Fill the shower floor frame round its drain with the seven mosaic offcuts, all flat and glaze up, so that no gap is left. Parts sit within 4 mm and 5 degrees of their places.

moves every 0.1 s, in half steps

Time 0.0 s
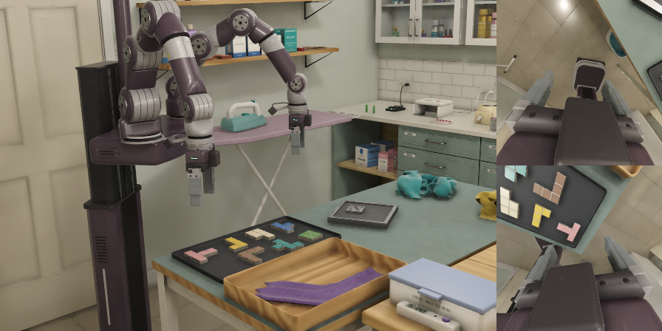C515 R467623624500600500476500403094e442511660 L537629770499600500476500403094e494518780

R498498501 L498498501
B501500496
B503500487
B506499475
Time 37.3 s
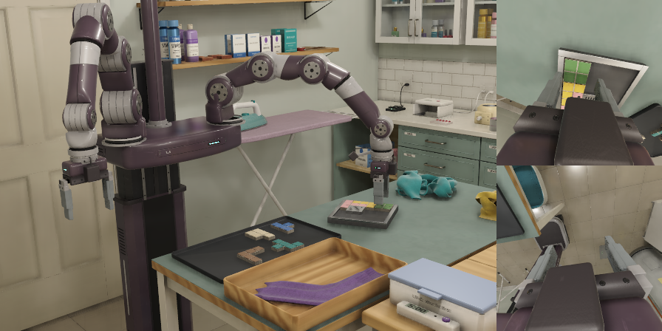C515 R399623603500600500423500437094e401511647 L596657711500600500458500409065e548554729

L433484473500510500500
L413496462500512500500
L395498456498514501500
L387498454500516503500
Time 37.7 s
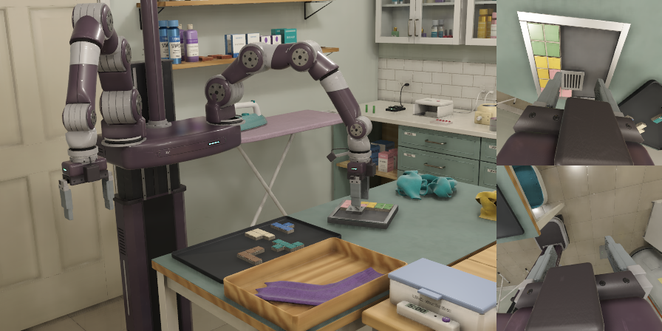C515 R399623603500600500423500437094e401511647 L576656703501600500450500414065e540543723

L383498452501516502500
L383498452498516501500
L382498451500516503500
L382500451500516503500
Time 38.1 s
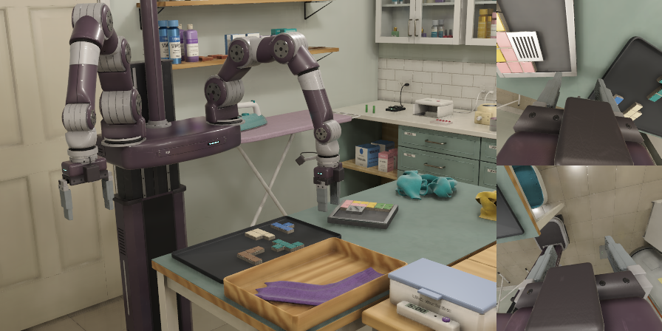C515 R399623603500600500423500437094e401511647 L551656692501600500440501420065e528536713

L383500452500516503500
L383500452500516503500
L383500452498516501500
L382498451498516501500
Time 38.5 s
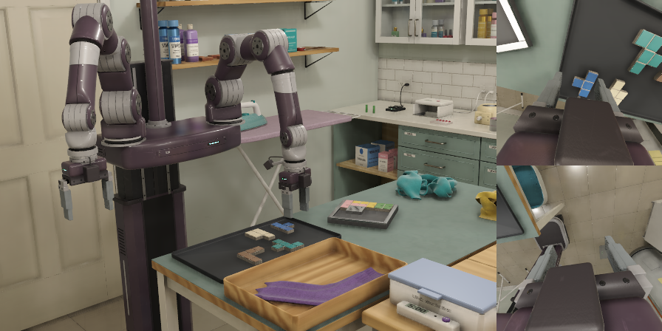C515 R399623603500600500423500437094e401511647 L525656682501600500430501428065e513533703

L383498452500516503500
L394504457500514503500
L411514464498512504500
L434518474498510504500
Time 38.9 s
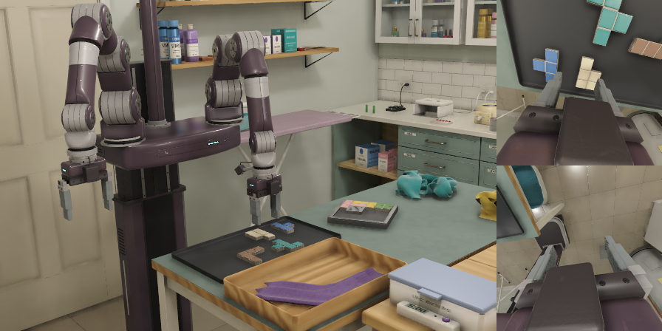C515 R399623603500600500423500437094e401511647 L504658673501600500424501436065e498534695

L457518482
L476514491498502501500
hold
hold
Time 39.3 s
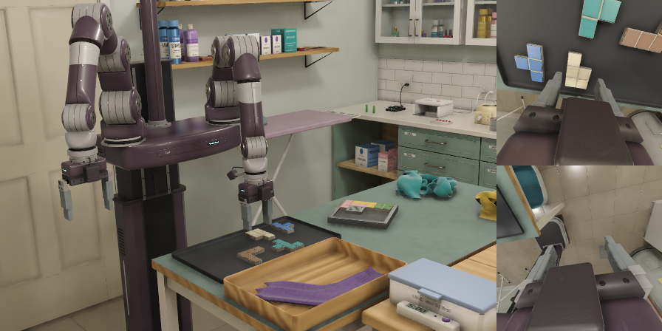C515 R399623603500600500423500437094e401511647 L499660671500600500423500437065e494536692

hold
hold
hold
L502500503
